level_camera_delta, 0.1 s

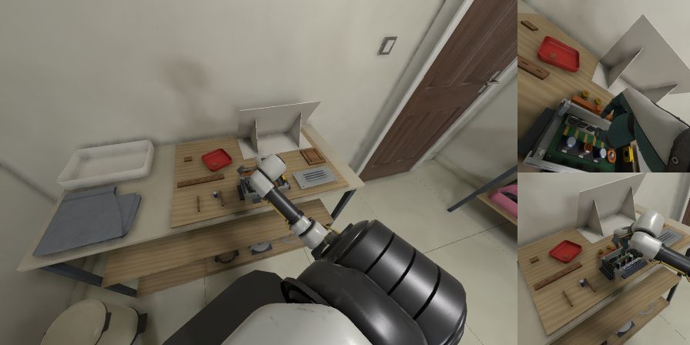R 16 575 528, -3 99 15, -16 -16 98, 10, tips 15 29 124, 15 65 125, 7 43 73, -10 40 65, -22 40 57. Base. Head -39 45. Camera 658, 1 73 68, 100 -2 0

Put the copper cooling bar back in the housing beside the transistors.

R499490511497469499502t500499500i500501500m500500501r500500501l500500501 B500500500
